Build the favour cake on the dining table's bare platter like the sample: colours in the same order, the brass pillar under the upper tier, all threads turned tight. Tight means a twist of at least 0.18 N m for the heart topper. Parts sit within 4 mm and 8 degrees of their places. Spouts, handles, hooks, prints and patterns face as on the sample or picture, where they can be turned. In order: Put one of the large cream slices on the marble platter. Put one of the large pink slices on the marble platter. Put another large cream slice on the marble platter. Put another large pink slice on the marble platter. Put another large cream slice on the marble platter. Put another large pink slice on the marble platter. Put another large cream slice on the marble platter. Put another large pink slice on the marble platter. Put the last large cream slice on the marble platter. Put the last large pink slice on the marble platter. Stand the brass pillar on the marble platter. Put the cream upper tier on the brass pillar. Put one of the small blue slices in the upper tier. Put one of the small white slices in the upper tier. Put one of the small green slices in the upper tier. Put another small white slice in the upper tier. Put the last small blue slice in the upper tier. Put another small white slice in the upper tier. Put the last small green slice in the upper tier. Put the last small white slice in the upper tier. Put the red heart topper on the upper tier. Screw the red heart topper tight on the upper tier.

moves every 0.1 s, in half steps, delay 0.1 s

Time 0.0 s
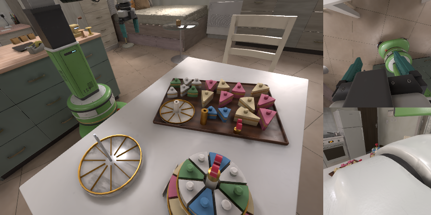C541 R445562500500600500440500420094e385505557

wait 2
R500502500e498498499
Re498494499
Re497490498
Re497488498
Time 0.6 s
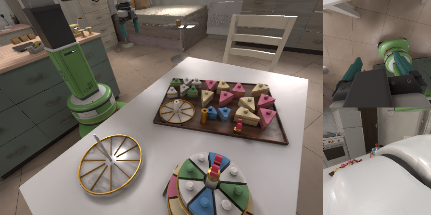C541 R445563500500600500440500420094e385504557

Re498484496
R500500500e498486496
R500498500e498488496
Re497490498
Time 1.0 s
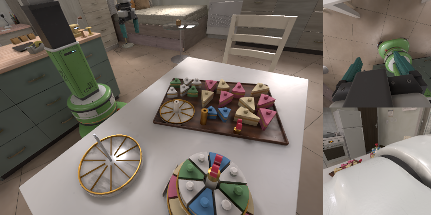C541 R445562500500600500440500420094e384501556

R500498500
hold
hold
hold
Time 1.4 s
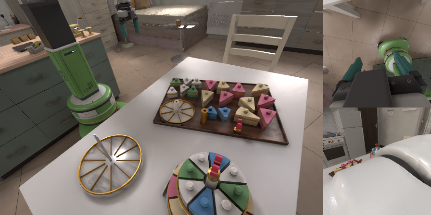C541 R445563500500600500440500420094e384500556

hold
B501500500
B505500500
B510501500
B517501500
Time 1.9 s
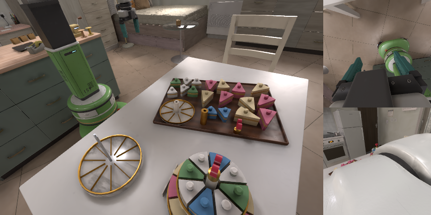C541 R447562499500600500440500420094e386500555

B523502500
B528502500
R500500500 B532502500
B536503500
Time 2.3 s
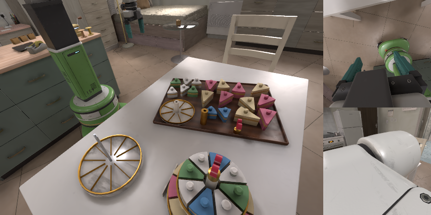C541 R455562494500600500440500420094e393500550

B540503500
B543503500
B544503500
B545503500
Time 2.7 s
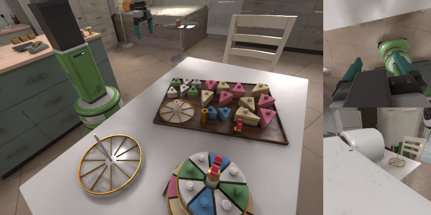C541 R470562484500600500440500420094e407500541

B545503500
B544503500
B542503500
B539503500
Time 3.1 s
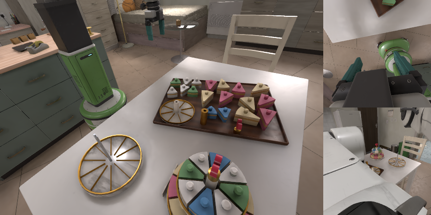C541 R489562472500600500440500420094e428500528

B535503500
B531502500
B527502500
B521501500
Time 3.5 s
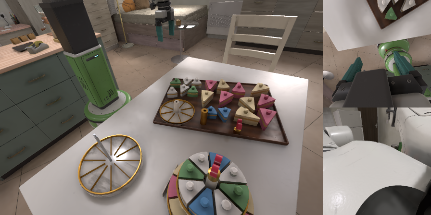C541 R500562465500600500440500420094e437500521

B515501500
B509501500
hold
hold
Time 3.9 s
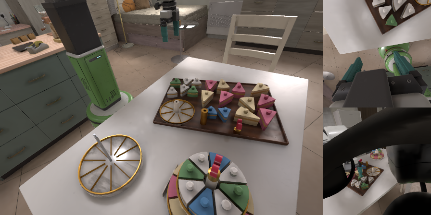C541 R505562462500600500440500420094e444500517

R508502496500498500460
R520506487500494500460
R537512477500488500460
R552516465500482500460
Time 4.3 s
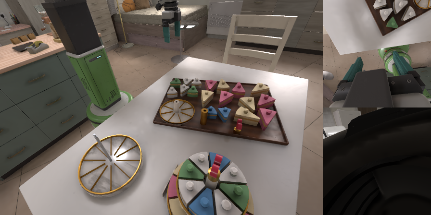C541 R507563460500600500442500418085e447501518

R570522452500476500460
R580526447500472500462
R587526445500472500500
R587526445500472500500
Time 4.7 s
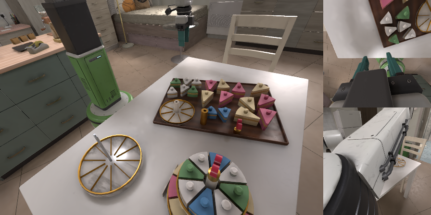C541 R523568450500600500458500409049e467509515

R587528445501470498500
R588528443499470497500
R586528442499472497500e589524449
R587526445498472499500
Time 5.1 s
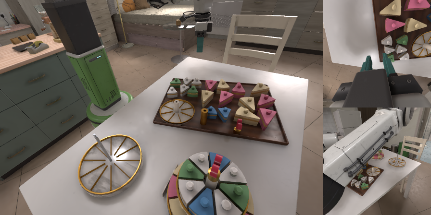C541 R541574438500600500478500402034e489518505

R587526445500470500500
R587526445501470498500
R587528445499472497500
R588528446499472497500e566508433
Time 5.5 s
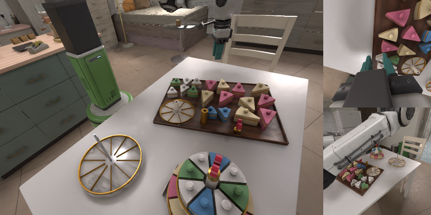C541 R562581425499600500502500400034e510523489

R590526444499470497500
R590526444499470497500
R588528446498472499500
R588526446500472500500
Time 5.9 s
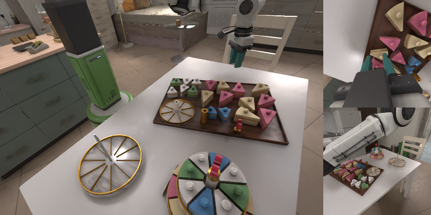C541 R580587413499600500524500403034e523525472

R588528446501472498500e555488409
R586530446501472496500
R577528455499476497500
R562528464499480497500
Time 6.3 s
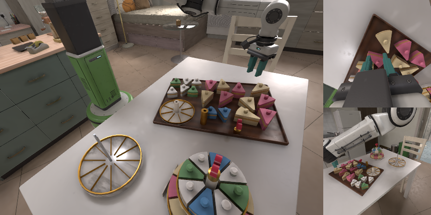C541 R596593402499600500541501409034e532523457

R540524479499486497500
R523518491
R511508498499498497500
hold
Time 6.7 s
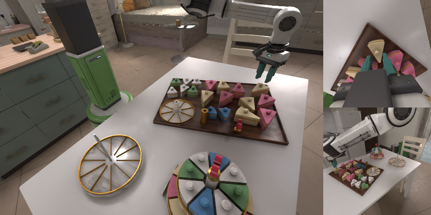C541 R603598398499600500548501412034e536523443

hold
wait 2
R500500500
R502508501
R502520501
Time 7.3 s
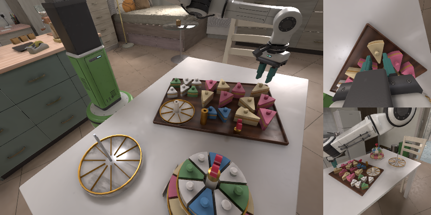C541 R603598398500600500548500413034e536523443

R502530501
R502536501
R502532501500500500480
R500520500
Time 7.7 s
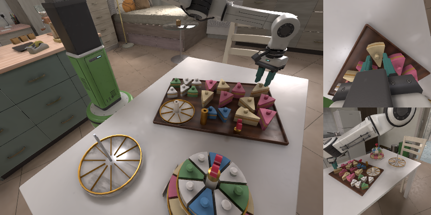C541 R604604398500600500548500413034e536525440

R500508500
hold
hold
hold
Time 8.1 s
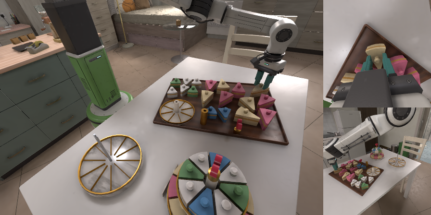C541 R604607398500600500548500412027e535526439

hold
R500498500500500500495
hold
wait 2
R500488500
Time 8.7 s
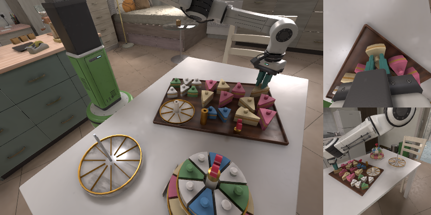C541 R604607398500600500548500412016e535526439

R499474502
R497452501
R493434496500502500500e505474532
R470426480500508500500e502476540
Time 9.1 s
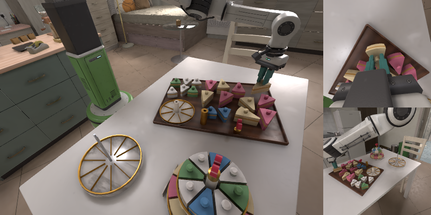C541 R603598398500600500548500412016e536523443

R444432465500516500500e496488543
R424452452499522502500e490502534
R414472446501524503500e488510521
R407488441501526503500e491514511
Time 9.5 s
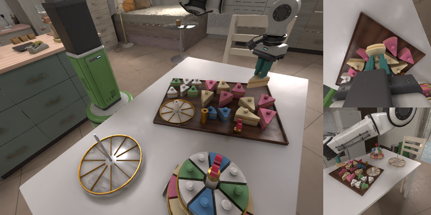C541 R591587390501600500537499407016e535521450

R405494440500526500500e491518503
R404496442500526500500e492516497
R405498440499526502500e495514489
R405498440501528503500e499512483
